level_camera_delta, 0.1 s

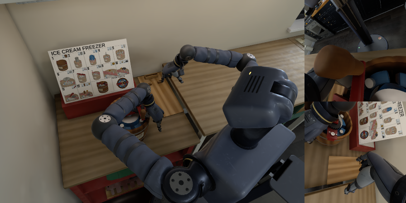R 155 781 772, 29 95 7, -93 27 24, 68, tips 15 -10 124, 15 102 125, 6 44 74, -10 40 66, -21 39 60. L 56 918 574, -10 99 6, -80 -12 59, 65, tips 15 6 123, 15 -104 124, 6 -44 74, -9 -40 66, -21 -39 60. Base. Camera 1063, 5 78 62, 100 -6 0

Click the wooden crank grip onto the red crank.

R500500500500500500501t499501500i500501500m500500500r500500499l500500500 L503489499500500499499t500501500i500501501m500500501r500500500l500500500 B500500500
